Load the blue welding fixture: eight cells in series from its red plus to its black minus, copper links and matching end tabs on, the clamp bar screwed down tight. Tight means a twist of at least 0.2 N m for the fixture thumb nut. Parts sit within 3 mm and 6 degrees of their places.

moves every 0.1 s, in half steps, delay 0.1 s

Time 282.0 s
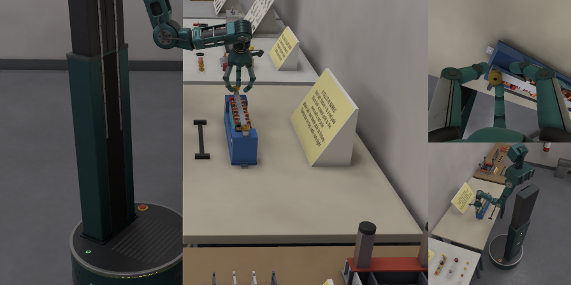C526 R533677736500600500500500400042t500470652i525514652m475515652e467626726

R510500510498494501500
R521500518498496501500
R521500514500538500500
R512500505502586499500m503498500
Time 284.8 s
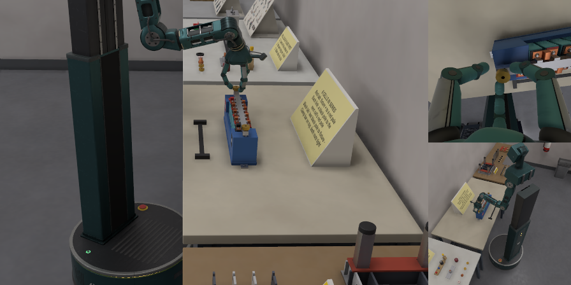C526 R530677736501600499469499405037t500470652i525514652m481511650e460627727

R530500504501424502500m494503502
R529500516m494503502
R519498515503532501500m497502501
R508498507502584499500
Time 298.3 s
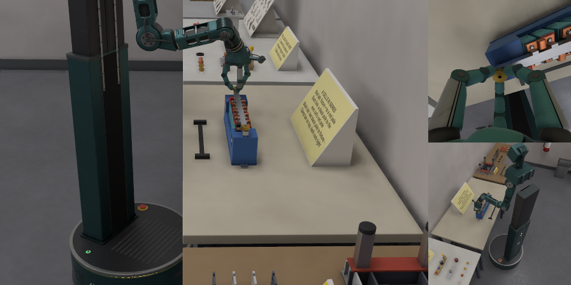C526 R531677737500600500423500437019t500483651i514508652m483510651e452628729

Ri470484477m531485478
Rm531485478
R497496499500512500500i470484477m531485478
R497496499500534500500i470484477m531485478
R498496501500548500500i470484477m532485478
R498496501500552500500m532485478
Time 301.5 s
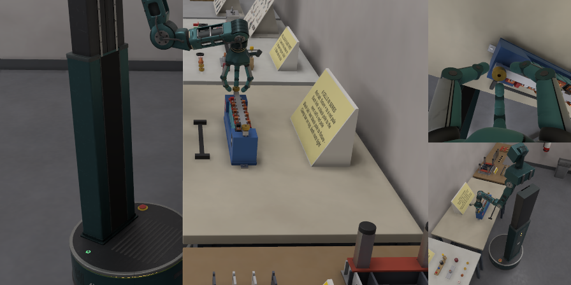C526 R531677737500600500504500400042t500471652i526515653m475515652e466626727

hold
R500500500t500505500i495497500m504498500
Rt500505500i495497500m504498500
Rt500505500i495497500m504498500
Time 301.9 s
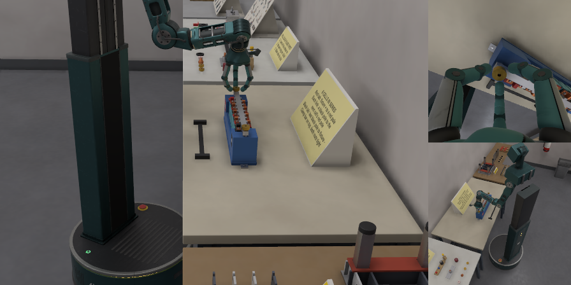C526 R531677737500600500506500400032t500476652i521512653m478512652e466626727

Rt500505500i495497500m504498500
Rt500505500i495497500m504498500
Rt500500499i495497500m504498500
Rt500499499i500500499m502499500
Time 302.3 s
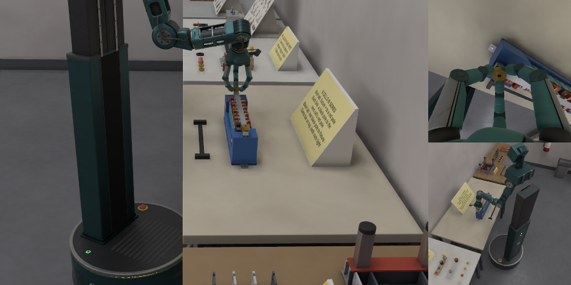C526 R531677737500600500505500400023t500479652i517510654m483510653e466626727

Rt500510496i487492493m512493494
Rt500521490i475486483m523487485
Rt500524488i471483480m527484481
R500498500500512500500t500519491i476486485m522487486
R500498500500532500500i477487485
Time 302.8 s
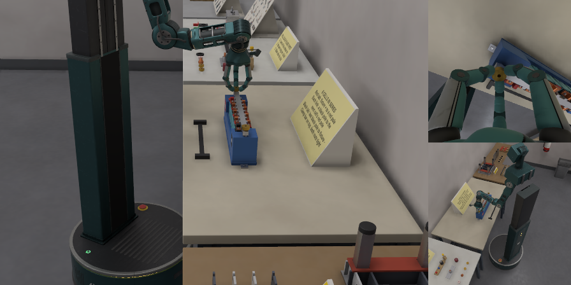C526 R531677737500600500505500400019t500482652i515509652m484509652e466626727

R498498501500546500500
R498498501500550500500t500521489i475486483m525486484
R501498502500552500500t500524487i472484480m527484481
R501498502499552498500t500527484i469483477m529483478
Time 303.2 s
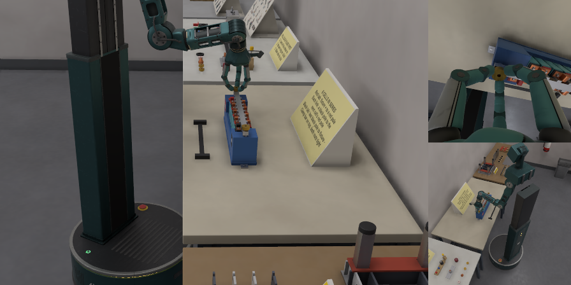C526 R531677737500600500473500404019t500481652i515509652m485509652e460627727

R501498502499554498500
R501498502500554500500
R501498502500554500500i470483478
R501498502499554498500
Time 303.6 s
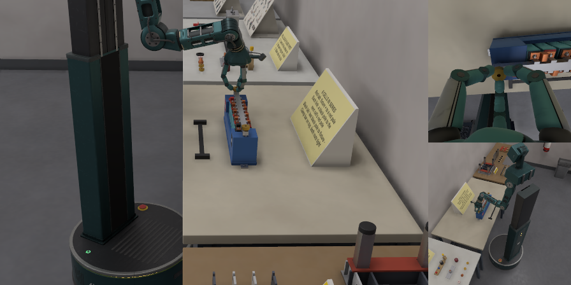C526 R530677737499600500439500420019t500481652i514508652m485509651e454628728

R503498501499542498500
R503498501499522498500
hold
hold
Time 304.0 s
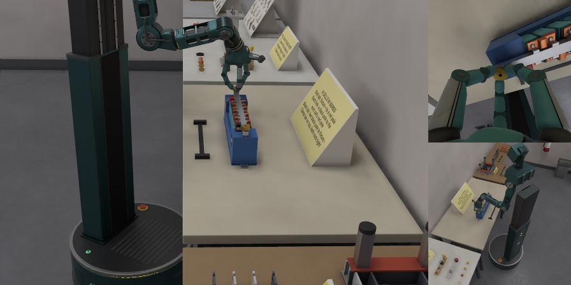C526 R531677737500600500423500436018t500484651i517510653m485509651e452628729

hold
hold
R501498497500524500500t500524486i468482476m528484480
R500498496500544500500
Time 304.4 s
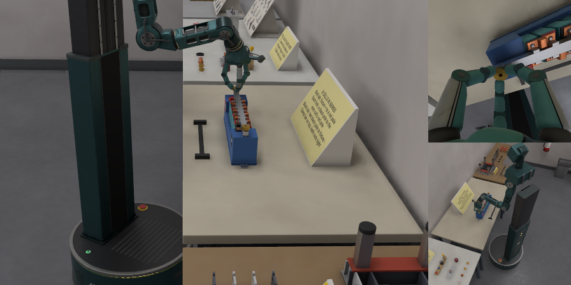C526 R531677737500600500419500441018t500484651i517510653m485509651e451629729

R500500496500554500500
R498500496500552500500
R497500499502534499500i468482476m531484479
Ri469483477m532484478
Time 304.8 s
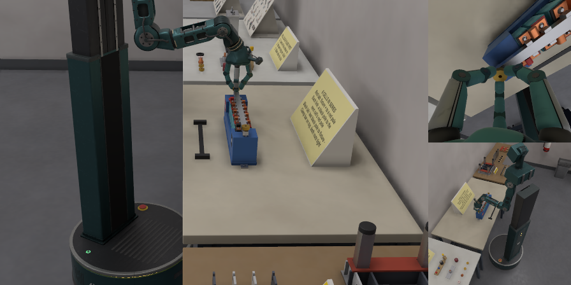C526 R531677736501600500405501469018t500485651i514508652m482510652e449629729

Ri470484478m532483478
R497500504498504501500i470484478m533483478
Ri470485478m533483478
Ri470485478m533483478
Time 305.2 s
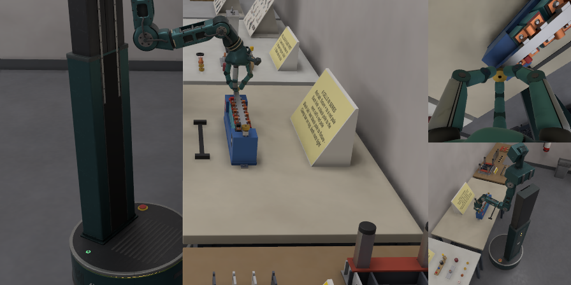C526 R531677736501600500405501470018t500485651i514508652m482510652e449629729

Rt500518490i476488485m526487485
Rt500506497i491496496m510495496
R496502502t500499500i501500500m500500501
Rt500499500m499500500
Rt500498500i501501500m499501500
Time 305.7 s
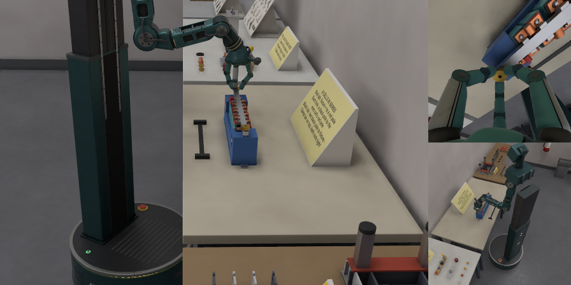C526 R531676736501600500405501470022t500483651i516509652m481511653e448629729

R496502502t500498499i501501499m498501499
R496498502t500494500i505503499m495503499
R498480501t500492501i506503500m496502500
R496460500t500495501m499501500
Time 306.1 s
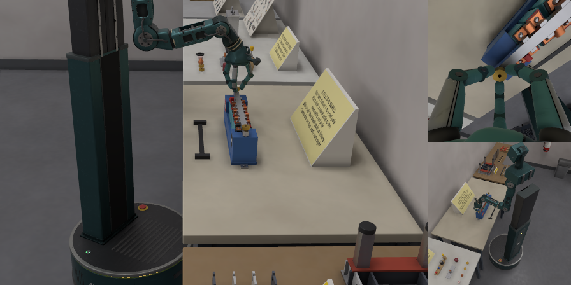C526 R531675737500600500404500471032t500477652i520512652m477513652e448629729

R482442501t500492501i507504501m496502501
R460434501501502502500t500492500i507504500m495503500
R432432500501500502500t500493500
R414436501
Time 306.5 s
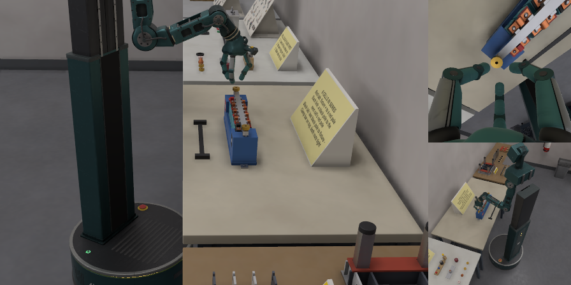C526 R525664737500600500404500472045t500469652i527515652m474515653e444629729

R424450502m498501500
R446466502
R473484501
hold
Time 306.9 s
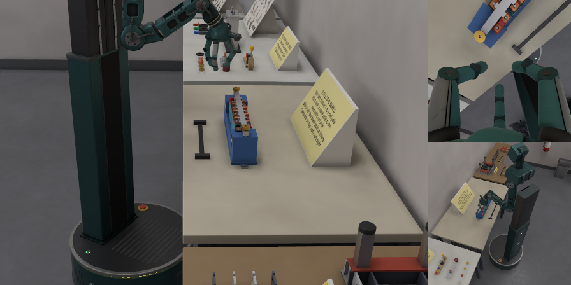C526 R511654737501600500404501471050t500467652i529517652m471517653e436628729

hold
R500500500
hold
hold
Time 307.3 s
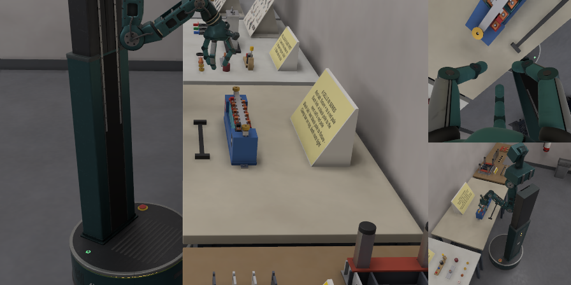C526 R511654737500600500404500471050t500467652i529517652m471517653e436629729

R500500500
hold
hold
hold
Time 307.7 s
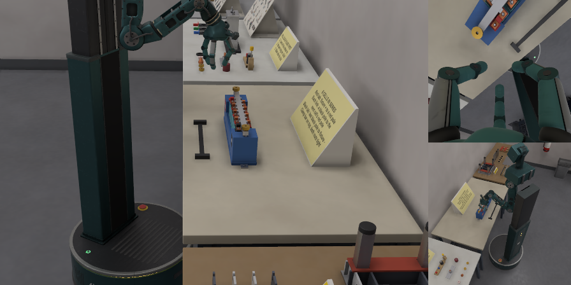C526 R511654737500600500404500471050t500467652i529517652m471517653e436629729

hold
hold
hold
hold
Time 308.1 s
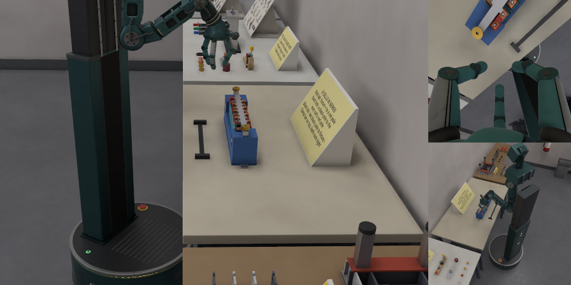C526 R511654737500600500404500471050t500467652i529517652m471517653e436629729

hold
hold
hold
hold
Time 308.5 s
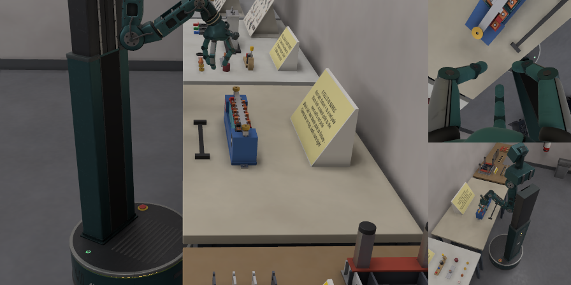C526 R511654737500600500404500471050t500467652i529517652m471517653e436629729

done
